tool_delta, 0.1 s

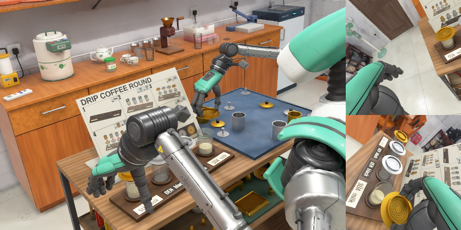R 88 528 1121, 0 100 0, -86 0 -51, 56, tips 14 11 125, 24 82 125, 6 82 125, -10 42 56, -22 42 51. L -125 442 557, 0 100 0, 80 0 -61, 96, tips 15 12 123, 21 -106 124, 4 -106 125, -13 -107 122, -28 -104 102. Base. Camera 685, -3 43 90, 100 7 0

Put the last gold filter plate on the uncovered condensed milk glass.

R527532501500500492486t502524496i499490499m500490498r500500500l501500501 L500500500
